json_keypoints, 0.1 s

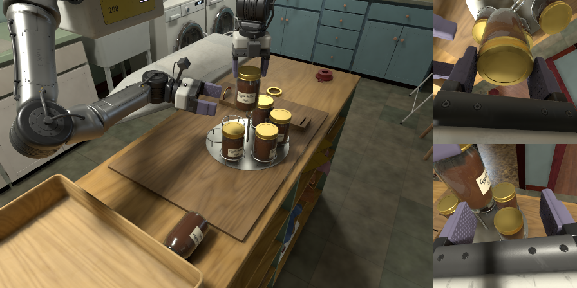R 424 -45 231, 90 42 -16, 42 -91 0, 88. L 478 52 297, 0 0 -100, 79 61 0, 69. Base. Camera 837 -653 658, -43 65 -62, 83 56 0
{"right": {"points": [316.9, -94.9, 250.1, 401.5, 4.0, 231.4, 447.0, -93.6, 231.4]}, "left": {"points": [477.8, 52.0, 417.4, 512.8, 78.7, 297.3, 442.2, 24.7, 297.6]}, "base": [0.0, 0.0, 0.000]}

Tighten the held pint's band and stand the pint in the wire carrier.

{"right": {"points": [341.3, -149.4, 250.1, 426.1, -50.6, 231.4, 471.5, -148.2, 231.4]}, "left": {"points": [446.7, 48.0, 416.4, 472.9, 75.5, 296.3, 420.0, 20.0, 296.5]}}
